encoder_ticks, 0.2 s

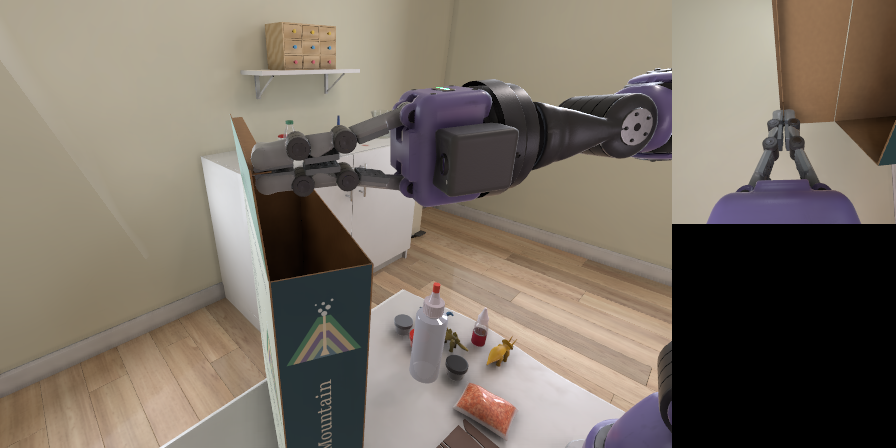R joints -9 -32 132 -50 -2 -98, 231 235 384, 52 85 -8, -4 -7 -100, 0. Camera 68 338 439, 67 -61 -43, -67 -74 0
1951,1680,3552,1482,2027,935,0

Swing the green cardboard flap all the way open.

1949,1681,3549,1484,2033,936,34
